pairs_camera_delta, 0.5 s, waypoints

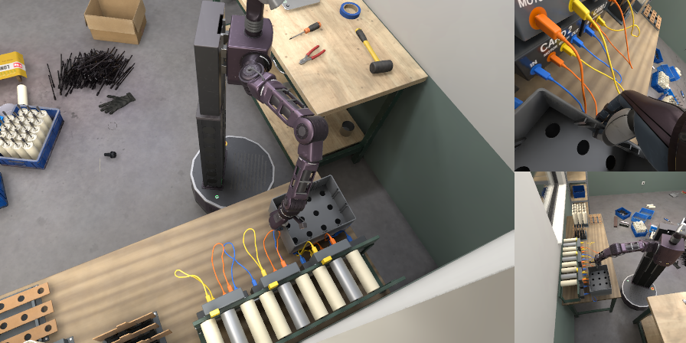R 98 218 1454, 30 36 88, -91 40 15, 1, tips 9 33 104, 17 44 104, 0 48 106, -11 48 103, -25 45 93. Base. Camera 2232, 8 -48 -87

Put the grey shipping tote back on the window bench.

position x=+3 y=+4 z=-6 rotation rx=-0.2 ry=+4.6 rz=+3.8 grip=-1 thumb thumb_x=+11 thumb_y=+35 thumb_z=-19 index index_x=+0 index_y=-17 index_z=-10 middle middle_x=+4 middle_y=-13 middle_z=-6 ring ring_x=+1 ring_y=-9 ring_z=-5 little little_x=+0 little_y=-4 little_z=-1 | base forward=+0 left=+0 turn_left=+0.0
